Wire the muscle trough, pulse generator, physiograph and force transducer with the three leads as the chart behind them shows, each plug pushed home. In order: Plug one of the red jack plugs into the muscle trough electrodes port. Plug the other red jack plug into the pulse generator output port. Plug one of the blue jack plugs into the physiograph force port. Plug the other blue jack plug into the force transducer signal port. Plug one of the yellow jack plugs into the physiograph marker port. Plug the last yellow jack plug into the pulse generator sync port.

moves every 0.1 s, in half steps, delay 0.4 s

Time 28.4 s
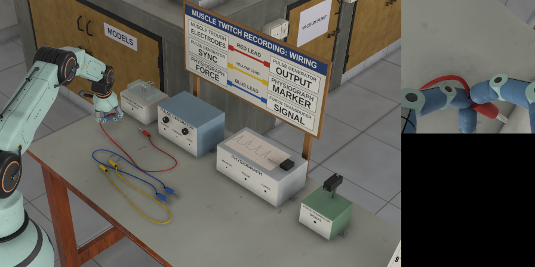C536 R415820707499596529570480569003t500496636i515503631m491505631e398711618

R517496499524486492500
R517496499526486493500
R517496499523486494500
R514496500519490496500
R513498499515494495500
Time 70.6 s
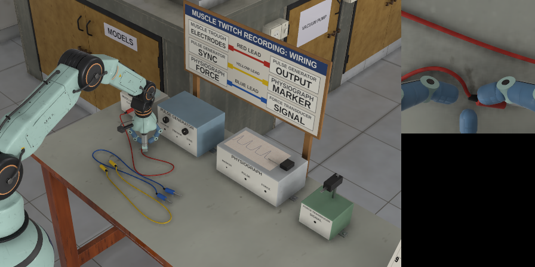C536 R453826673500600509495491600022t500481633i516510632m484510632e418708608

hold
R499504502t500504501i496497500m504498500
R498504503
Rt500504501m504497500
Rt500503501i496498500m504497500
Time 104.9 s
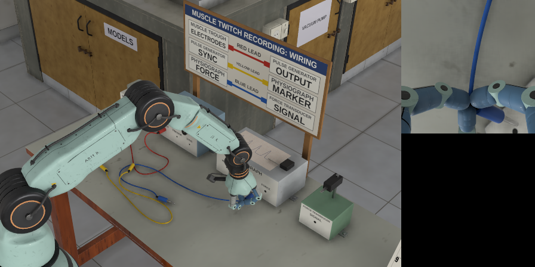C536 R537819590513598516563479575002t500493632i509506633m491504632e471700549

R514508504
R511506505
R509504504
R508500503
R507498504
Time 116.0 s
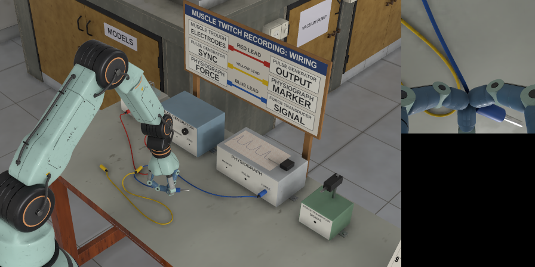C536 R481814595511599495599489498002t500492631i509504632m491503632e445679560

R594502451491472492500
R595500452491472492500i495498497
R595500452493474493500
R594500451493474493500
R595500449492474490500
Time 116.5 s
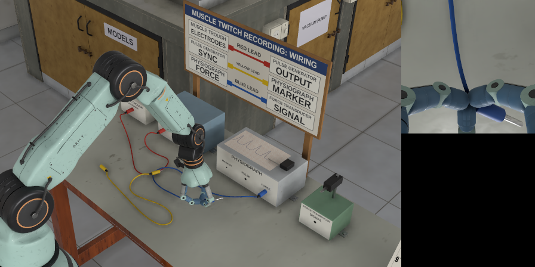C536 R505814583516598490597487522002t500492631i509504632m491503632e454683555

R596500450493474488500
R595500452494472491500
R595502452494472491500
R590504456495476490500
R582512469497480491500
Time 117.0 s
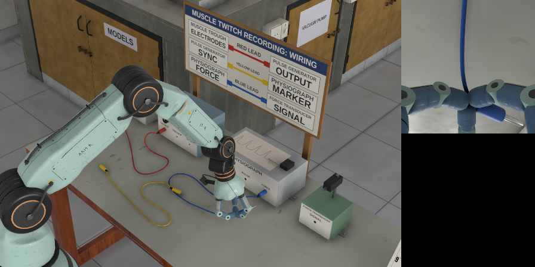C536 R534814568526596488585483549002t500492631i509504632m491503632e467690546

R567522488497486493500
R549528508
R532528516
R514518511
R504506505
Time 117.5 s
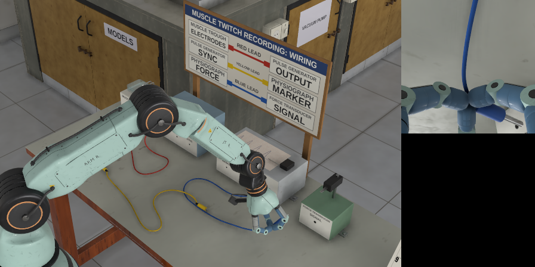C536 R559816557535593491571480568002t500492631i509504632m491503632e476702540

hold
hold
R516498494500498500500
R534498488
R539500484500498500500
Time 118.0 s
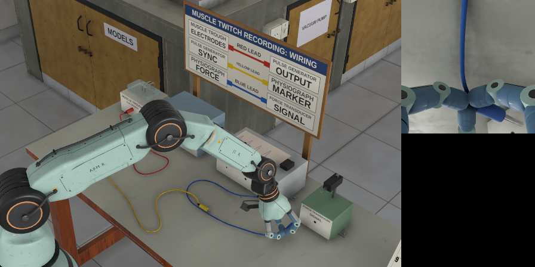C536 R565821559536593491570480569002t500492631i509504632m491503632e478708541

R538500486
R529502492
R520504499
R514504500
R514502500
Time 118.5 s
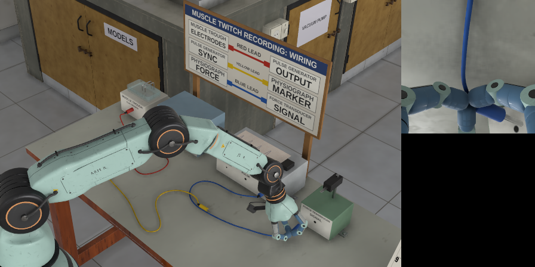C536 R571821557536593491569480570002t500492631i509504632m491503632e481712539

R514504500
R513504501
R509498504
R504494505
R505488508500496500500
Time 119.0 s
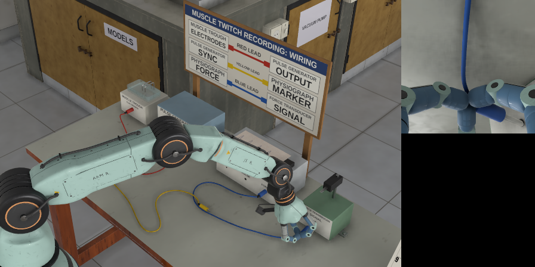C536 R577821556536593491569480570002t500492631i509504632m491503632e483720538

R506484513500494500500
R511488516500494500500
R516496520500494500500
R520500520501494498500
R520498520501494498500
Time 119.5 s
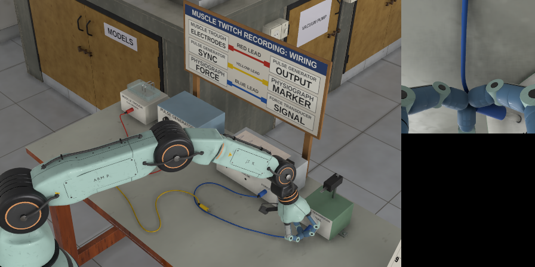C536 R579820557536593492568480571002t500492631i509503632m491503632e483721538

R523496524501494498500t500504499i494501497m506501497
R523500524501494498500t500505498
R515500517t500506498i492501496m507501496
R511500512t500507497i492502496m508502496
R504500505
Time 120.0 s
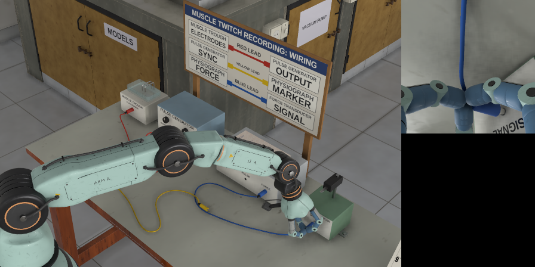C536 R582819560536593494564480574003t500489632i509500632m491500632e484727538

R497500498
R493500493500500500500
R491500492i492500495
R494500494
Rt500502499i494499497m506499497
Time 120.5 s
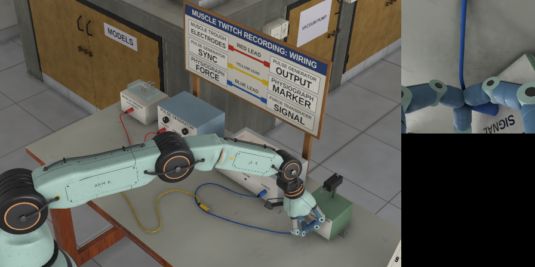C536 R583819562536593495562480576003t500489632i509500632m491500632e484727538

hold
Rt500502499m506498496
hold
Rt500498500i497500497m502500497
Rt500492501i503503499m496503499
Rt500489501i507505499m493505499
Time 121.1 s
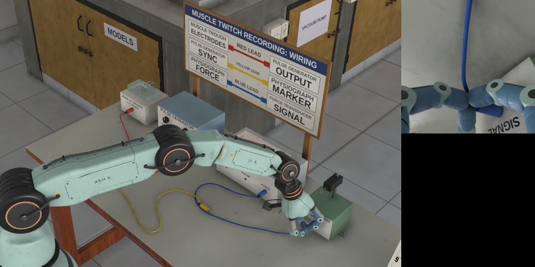C536 R582819561536593495562480576001t500493631i509504633m492504633e484725538

Rt500490501i508505500m492505500
hold
Ri503502501m497502501
hold
R497496501
R486478496
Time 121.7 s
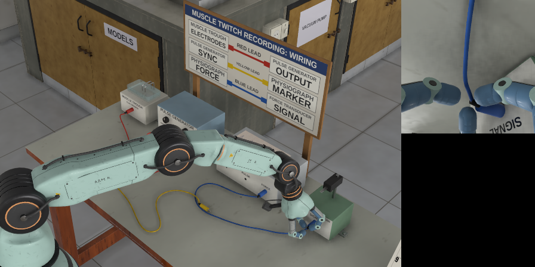C536 R582819561536593495562480576019t500482632i515508632m485508632e484725538

R474458488
R458442473500504500500
R442438465501510503500
R424456492503528507500
R411480528505550510500
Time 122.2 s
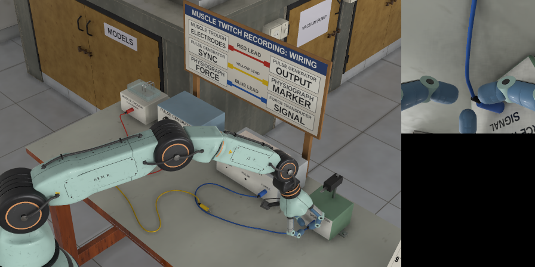C536 R580816560536593495562480576023t500481632i517510633m483509633e483721538

R407496552507560512500
R407502559507562512500
R406504561510564511500
R408502562511564509500
R408502562511564509500
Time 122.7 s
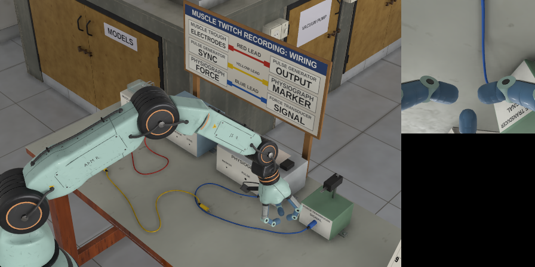C536 R557805561529595488584481551023t500481632i517510633m483510633e473696541

R408502562512564508500
R407502564513564506500
R408504562514562504500
R409504560513562501500
R413502558513560501500
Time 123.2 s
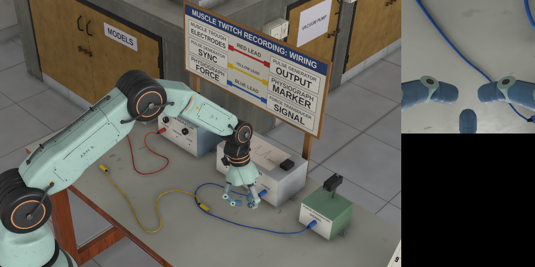C536 R534805576515598485599485498023t500481632i517510633m483510633e466692549

R420500553512554500500
R430502545510548499500
R454502530507532500500
R479500515504516500500
R491500506
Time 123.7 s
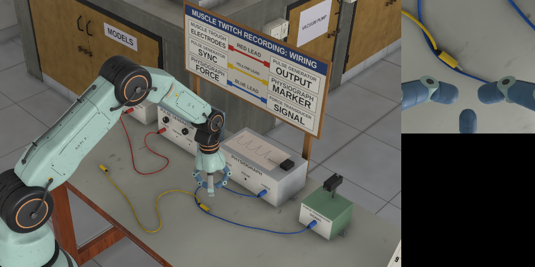C536 R507806594506599491578489439023t500481632i517510633m483510633e454684557

hold
R500500500500500500500
hold
hold
R501522498500486500500
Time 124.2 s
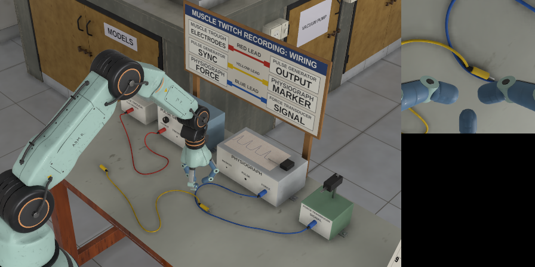C536 R500806598506600494567491426023t500481632i517510633m483510633e451683558

R502544497500472500500
R502560497500466500500
R504566498500464500500
R502562497500476500500
R501554498501490498500
R500540500
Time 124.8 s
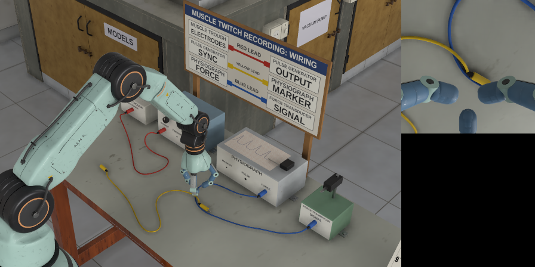C536 R500812598506600494577491436023t500481632i517510633m483510633e453685559

R500524500
R500512500
hold
hold
R499502502t500505501i496497500m504498501
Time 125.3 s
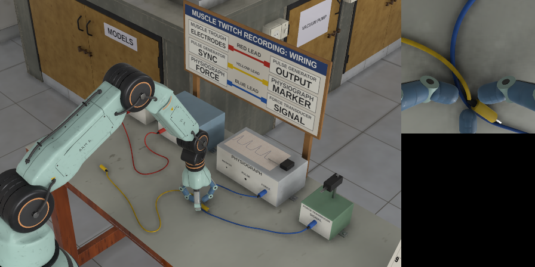C536 R501827597507600495585491448023t500481632i517510633m483510633e457695563

R498502503
Rt500505500i495497500m500500501
Rt500505500i495498500m499500500
Rt500505500i495498500
Ri495497500
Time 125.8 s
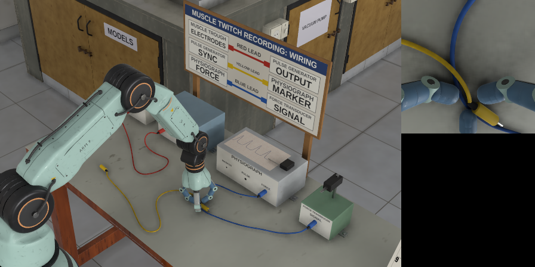C536 R501827597508600496585491448020t500483633i515509633m484510633e457695563

Rt500505499i495497499
Rt500506499i495497499
Rt500501499i495497499
Ri495497499m500499500
Rt500502498i498498498m501498499
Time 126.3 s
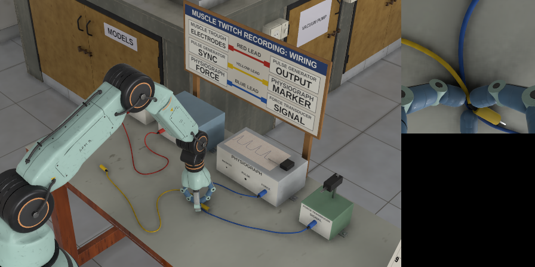C536 R501827598508600496585491448011t500489634i508505633m483511633e457695564

Rt500505497i496497496m504497498
Rt500508496i493496494m507496496
R498502499i492495494m507495496
R498492499t500507496
R498478499t500505497i494495495
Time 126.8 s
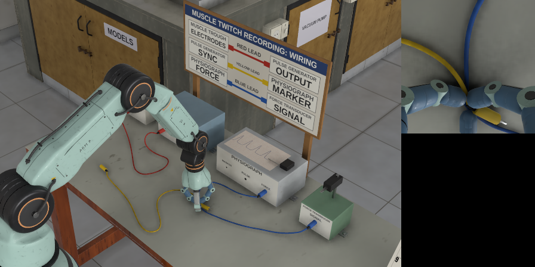C536 R501827598508600496585491448010t500489633i507504633m483510632e457696563

R500458500t500504498i495496497m501500500
R500444500
R500444500
R500456500i496496497m501501500
R500476500
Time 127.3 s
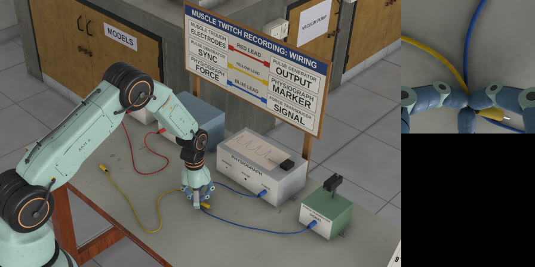C536 R500824598508600496585491448005t500492633i506505633m486506630e457694563

hold
hold
hold
R499500509498484499500
R500500519499466497500
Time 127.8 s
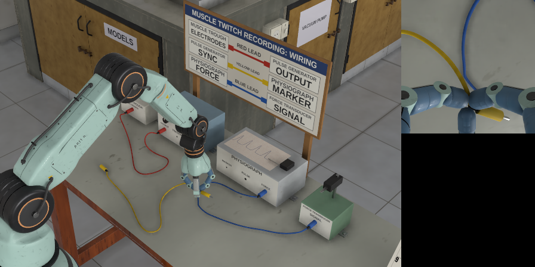C536 R500813598508600496585491448005t500492633i506506634m486507631e453686560

R499500528498450496500
R497500534497440493500
R497500538499434494500i495495496m502500499
R498500539500432493500t500504497i494495496m503500499
R499500538502434494500t500505497i494494495
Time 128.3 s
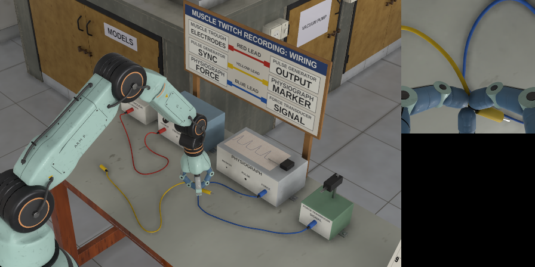C536 R500813601510599497595489469005t500492633i506506634m486507631e452686561

R499498538502434494500t500506496i493494494m504499498
R499498538502434494500i492493494
R502502537503436495500t500507495i491493493m505498497
R511512538503444495500
R520522539503456495500
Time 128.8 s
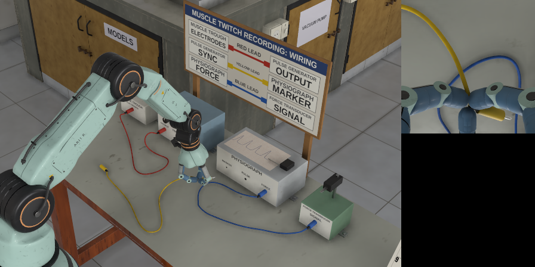C536 R500813611515599504595484525005t500492633i506506634m486507631e451687564

R526528533501474498500
R525528523
R514518511
R505506503503500499500
hold
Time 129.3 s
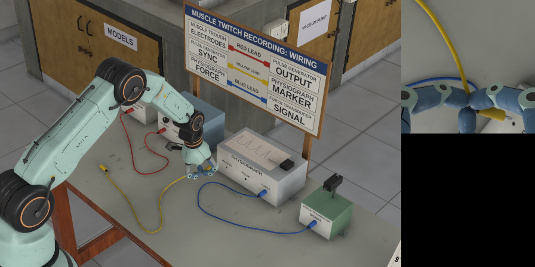C536 R504817623515598514569480569005t500492633i506506633m487507631e453695567

hold
hold
R508498495500504500500
R517496492500508500500
R519496493500510500500
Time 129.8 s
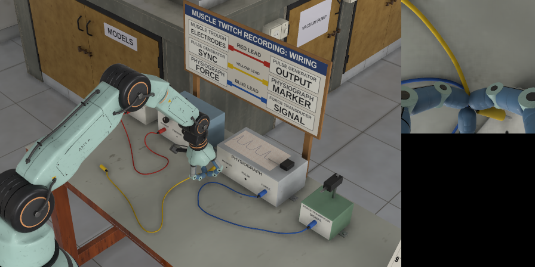C536 R506819624515598515569479570005t500492633i506506633m487507631e454698568

R518498495500508500500
R516500498
R516506501
R515508503
R513508501
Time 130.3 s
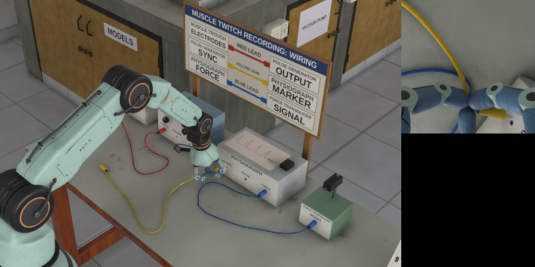C536 R509819623515598514573479565004t500492633i506506633m487506631e455698567

R513506501
R511506502
R508502503
R507498504t500506496i492493494m504499498
R506492509500498500500t500504497i495495496m502501499
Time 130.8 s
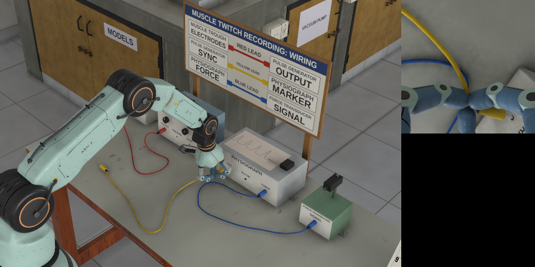C536 R513820623515598514573479565004t500492633i506506633m487506631e457701567

R507488514500496500500t500505497i494494496m503500499
R511490516501492498500i493494495m503500498
R514496516501490498500t500507496i492494494m505499497
R516498515500492500500i491494493
R515498517500492500500t500508495m506499497
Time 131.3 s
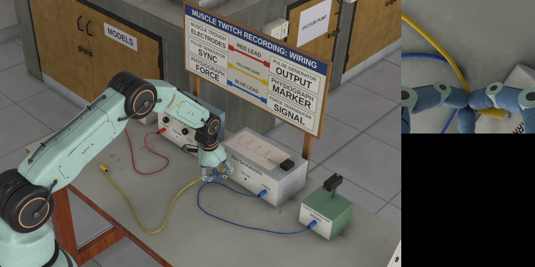C536 R515820624515598514573480566005t500492633i506505633m486506631e458703567

R514498516
R509500508
R500500500
R493500493
R490500489
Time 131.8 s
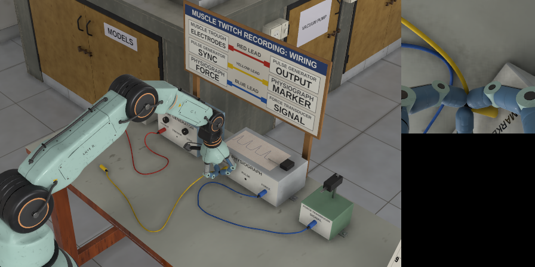C536 R517819627514598514568480571005t500490634i506503634m485504631e459706568

R490500489t500508495m506499496
R493500493t500506497i493494495m504500498
Ri494494495
Rt500505496i493493494
Rt500506495i492492493m505499497
